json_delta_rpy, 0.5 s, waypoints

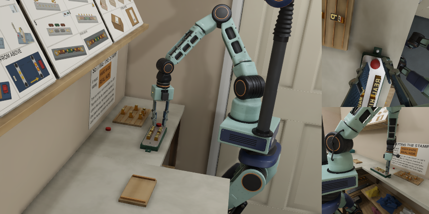R 421 55 872, 0 0 -100, -75 -66 0, 37. Base. Camera -293 1864 1665, 34 -87 -35, -91 -40 10

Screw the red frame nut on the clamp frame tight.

{"arm": {"position": {"x": -1.0, "y": -2.6, "z": 0.0}, "rotation": {"roll": 0.3, "pitch": 0.3, "yaw": 37.4}, "grip": 0.16}, "base": {"forward": -0.3, "left": -0.9, "turn_left": 0.0}}
